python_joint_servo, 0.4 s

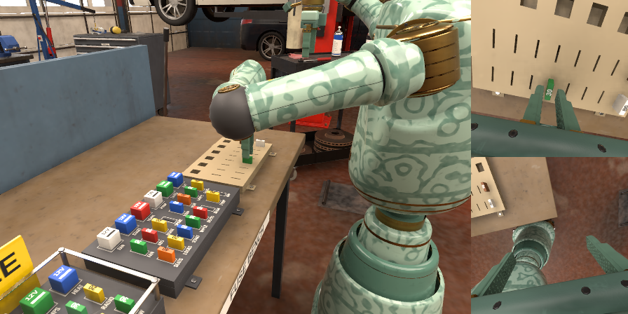R joints 142 61 -101 132 -98 119 -150, 331 -242 300, 0 0 -100, 0 -100 0, 110. L joints 82 27 -85 109 112 -112 117, 430 80 59, 0 0 -100, 0 -100 0, 20. Torso joints 289. Base. Camera 172 838 427, 33 -84 -43, -93 -36 -1
right.servo_j([2.470, 1.069, -1.765, 2.301, -1.706, 2.069, -2.612])
right.gripper.move(0.110)
left.servo_j([1.438, 0.479, -1.489, 1.903, 1.947, -1.957, 2.049])
left.gripper.move(0.020)
torso.move(0.289)
base.move(0.000, 0.000, 0.000)

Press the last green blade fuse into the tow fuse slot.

right.servo_j([2.473, 1.068, -1.764, 2.300, -1.705, 2.072, -2.614])
left.servo_j([1.391, 0.476, -1.484, 1.889, 1.894, -1.946, 2.029])
torso.move(0.288)
